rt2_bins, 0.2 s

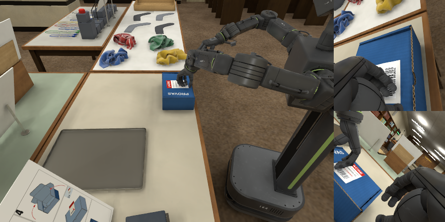R 543 -135 172, 34 25 -91, 74 53 42, 20, tips 12 23 104, 20 56 105, 5 55 105, -9 34 55, -18 33 50. L 572 60 94, -16 2 -99, -80 59 14, 20, tips 13 -23 104, 18 -55 106, 3 -56 105, -10 -57 102, -23 -58 92. Base. Camera 398 903 642, 25 -72 -65, -94 -33 1

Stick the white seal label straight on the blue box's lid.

0 128 128 128 128 128 128 192 128 128 128 128 128 128 128 128 128 128 128 128 128 128 128 133 114 128 128 128 128 190 128 128 128 128 128 128 128 128 128 128 128 128 128 128 128 128 128 128
